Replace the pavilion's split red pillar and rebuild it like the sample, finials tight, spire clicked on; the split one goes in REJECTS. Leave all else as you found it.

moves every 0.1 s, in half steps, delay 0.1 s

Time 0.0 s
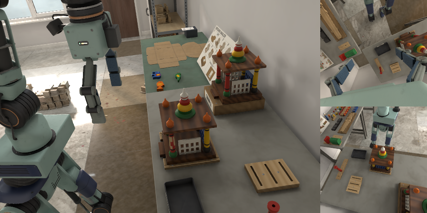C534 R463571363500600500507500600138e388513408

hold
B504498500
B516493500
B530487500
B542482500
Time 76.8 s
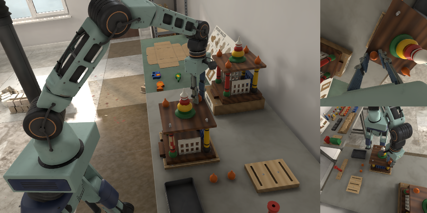C534 R524638469500600500427500431036e461536415

R500500500502620500500
R500500498502618500500
R500500500500620500500
R500500502500618500500
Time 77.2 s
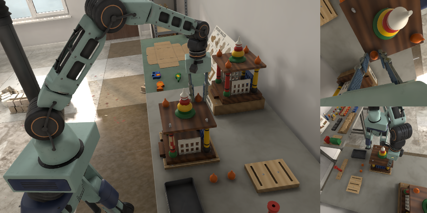C534 R524638469500600500401500514036e458535420

R500500500500618500500
R500498498502620500500
R500500500502618500500
R500500500500618500500
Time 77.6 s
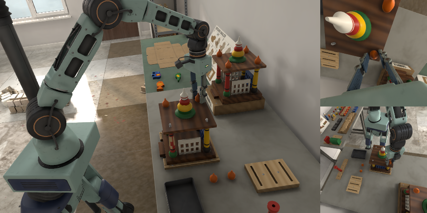C534 R524638469500600500450500586036e454534426

R500500500500620500500
R498500500500618500500e482502531
R498500500502618500500
R500500502502620500500
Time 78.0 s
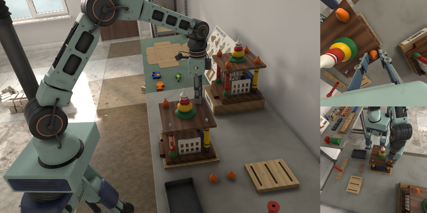C534 R524638469500600500536500593036e451534431

R500500500500618500500
R500502500500618500500
R500500500500618500500
R500500500500620500500
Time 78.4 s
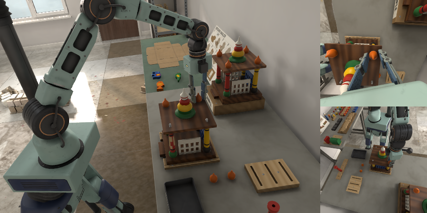C534 R524639469500600500595500530036e448535437

R500500500502618500500
R500500500502618500500
R500500500500618500500
R500500500500608500487
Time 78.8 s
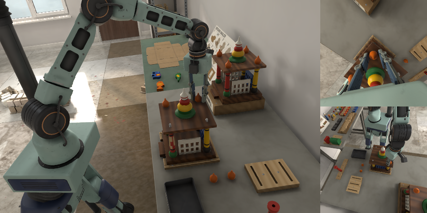C534 R524638468500600500583500444036e445537442

R500500500500564500500
R500500500500510500500
R500500500500450500500
R500500500498402500500
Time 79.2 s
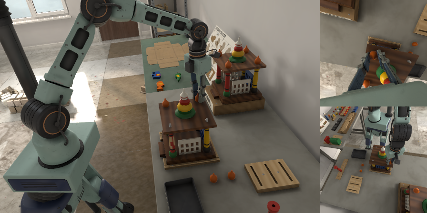C534 R524638469500600500560500420027e444538446

R500500500498384500494
R500500498500384500500
R502500498500382500500
R502500498500380500500
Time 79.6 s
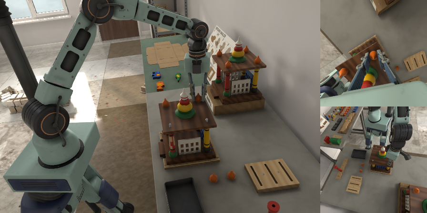C534 R524638469500600500600500493027e446536440

R502500498500380500500e511494480
R502500500500382500500
R502500500498384500500
R504500499498382500500
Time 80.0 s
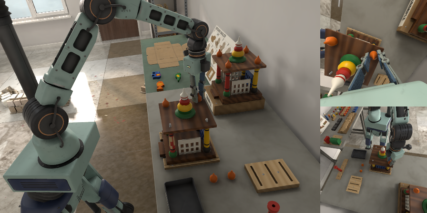C534 R523638469500600500567500574027e449535435

R504500499500382500500
R504500499500382500500
R504500499498382498500
R504500499500380498500
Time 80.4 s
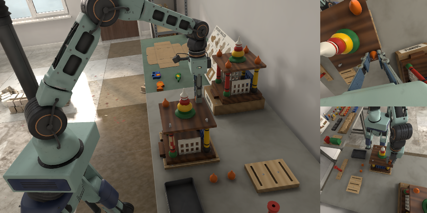C534 R523638469500600500485500599027e452534430

R504500501500380500500
R504500501498382500500
R504500501498382500500
R502500502500384500500
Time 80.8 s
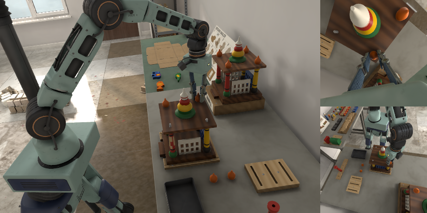C534 R523638469500600499413500549027e455534424

R502500502500382500500
R502500502500382500500
R502502502500384500500
R502502502500382500500
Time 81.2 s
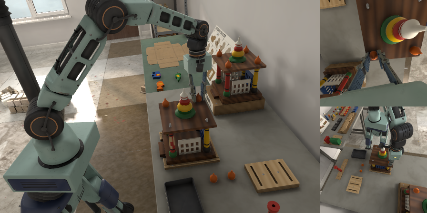C534 R524638469500600499407500464027e459535419

R502502502500382500500
R500500502500382500500
R500498500498382500500
R500496500498388500500
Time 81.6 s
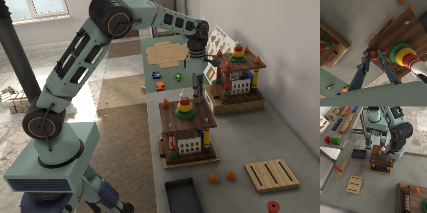C534 R524638469501600500470500405027e462537414

R500496500500430502500
hold
R500500500500498500500
hold
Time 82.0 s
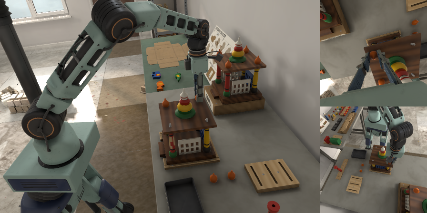C534 R524637469500600500511500401027e464538410

R500498500
R500488500
R498476502500502500500
R489466506500516500500
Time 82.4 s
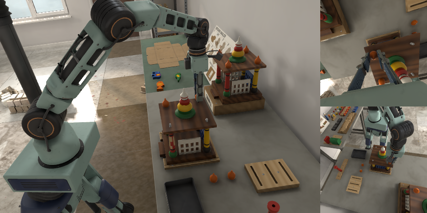C534 R524636469500600500511500401027e464538410

R474462514500534500500
R440476533500552500500
R410492550500568500500
R397500558500574500500
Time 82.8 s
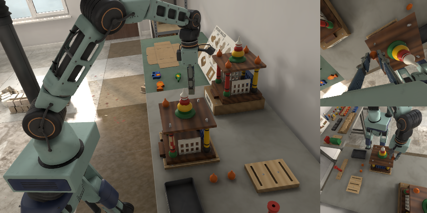C534 R515630474501600500480500402027e458533412

R393502558500576500500
R395510558500580502500
R397522558502586502500
R409544552502594500500
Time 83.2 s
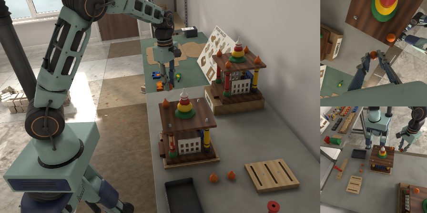C534 R491631487501600500429500430027e446526420

R422568544502602500500
R444594532502600502500
R466610519502596502500
R485616510502586500500
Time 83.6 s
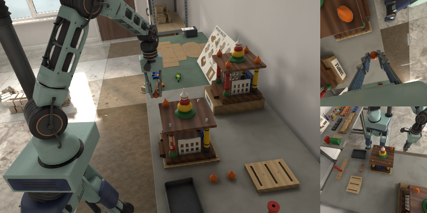C534 R476648495500600499400500496027e441527430

R494620503502580500500e511544563
R500616500502574500500
R502608500502568498500
R504582499502552498500
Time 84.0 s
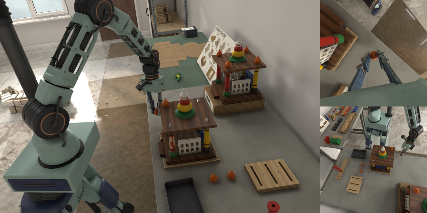C534 R475674496500600499415500553027e444537444

R502558500500534498500
R500536500500516500500
R500524500
R500512500
